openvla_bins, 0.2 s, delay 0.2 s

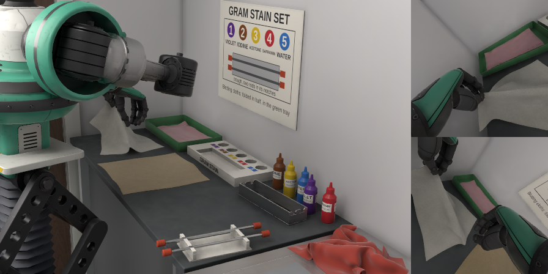R -234 -49 1662, 4 94 34, 66 -28 70, 6, tips 15 37 124, 21 58 125, 4 58 126, -12 57 121, -28 59 109. L -318 -112 1821, 5 94 34, -74 26 -62, 0, tips 17 -48 121, 22 -58 126, 5 -54 124, -12 -51 122, -28 -53 109. Base. Camera 1422, 1 -95 -31

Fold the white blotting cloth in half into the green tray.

127 131 131 126 135 132 53 128 126 128 128 129 128 128 130 128 128 131 128 128 129 128 128 128 128 128 128 128 0 128 128 128 128 128 128 128 128 128 128 128 128 128 128 128 128 128 128
